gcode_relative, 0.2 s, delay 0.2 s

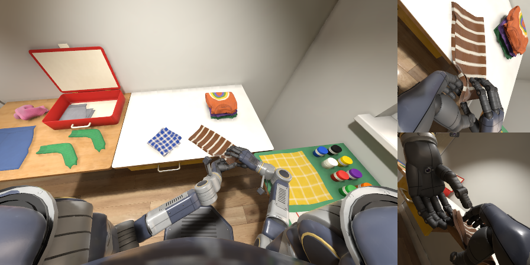R 406 -174 770, 43 56 -71, 43 56 71, 67, tips 15 5 124, 21 88 126, 3 88 125, -13 88 122, -27 90 109. L 366 -157 808, 41 -89 -22, -57 -44 69, 46, tips 15 -16 124, 21 -78 125, 4 -77 125, -13 -78 122, -27 -80 110. Base. Head 0 54. Camera 104 -1 1430, 58 0 -81, 0 -100 0

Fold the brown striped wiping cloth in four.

T1 G91 G1 X2.9 Y5.1 Z-1.0 A0.0 B0.0 C0.0 S67.6
T2 G91 G1 X0.0 Y0.0 Z0.0 A0.0 B0.0 C0.0 S46.4
